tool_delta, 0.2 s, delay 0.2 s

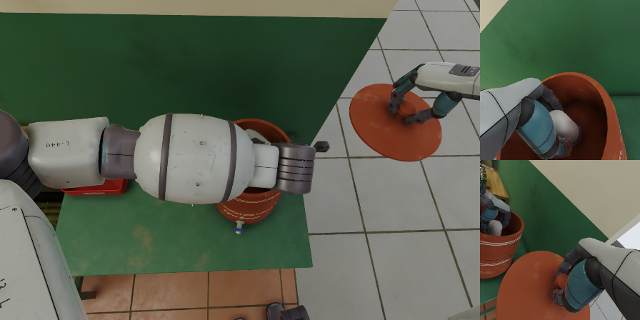R 404 498 359, -3 100 4, -66 -6 75, 18, tips 21 37 152, 30 77 154, 5 75 154. L 58 652 290, 2 100 1, 62 0 -79, 57, tips 22 -19 153, 30 -97 155, 5 -97 154. Camera 925, 4 91 42, 100 -4 0

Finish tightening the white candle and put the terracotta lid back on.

R501500496500500500485t501514496i500489497m501496498 L498501500501498495499t500500500i500500500m500500500
